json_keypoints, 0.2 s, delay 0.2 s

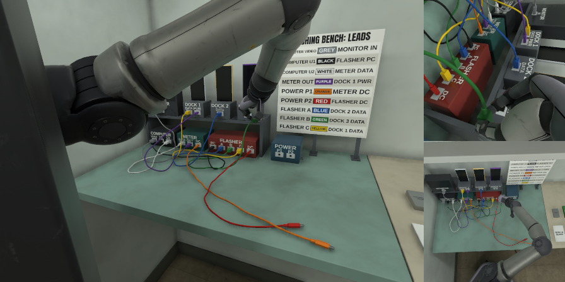R 320 -608 170, 22 -60 -76, 94 35 0, 2, tips 13 30 104, 13 51 105, 6 38 53, -8 36 47. Base. Camera -298 -148 362, 85 -41 -33, -45 -89 -5
{"arm": {"points": [293.8, -534.9, 261.8, 310.0, -611.4, 170.1, 330.9, -603.6, 170.0], "thumb": [12.9, 29.6, 104.2], "index": [12.9, 51.2, 105.0], "middle": [5.6, 37.9, 52.5], "ring": [-8.2, 35.8, 47.2]}, "base": [0.0, 0.0, 0.000]}

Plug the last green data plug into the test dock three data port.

{"arm": {"points": [317.6, -523.3, 289.9, 356.8, -590.6, 198.1, 372.6, -578.4, 198.1], "thumb": [14.8, 47.4, 96.7], "index": [15.9, 33.2, 97.5], "middle": [5.5, 37.5, 53.1], "ring": [-8.2, 35.8, 47.1]}, "base": [0.1, 0.0, 0.000]}
